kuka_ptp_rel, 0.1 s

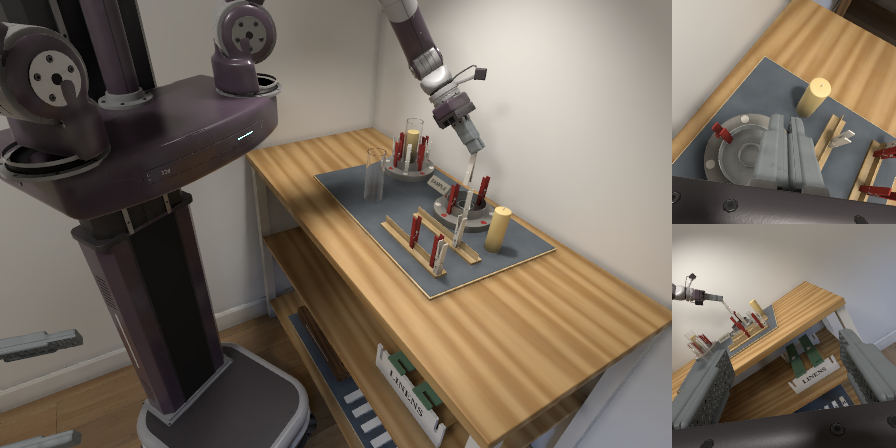R joints 79 57 44 74 -132 -89 -154, 258 -346 1019, 60 79 -7, 72 -58 -38, 94. L joints 53 22 65 58 -101 -39 -127, 462 488 1038, 70 -9 -71, -12 -99 1, 5. Torso joints 856. Base. Camera 625 -408 1408, -42 70 -57, 85 52 2

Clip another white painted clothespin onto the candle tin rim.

L: PTP_REL {A1 0.46, A2 1.29, A3 -0.30, A4 -1.29, A5 1.93, A6 2.39, A7 0.93}
L: GRIP(0.2)
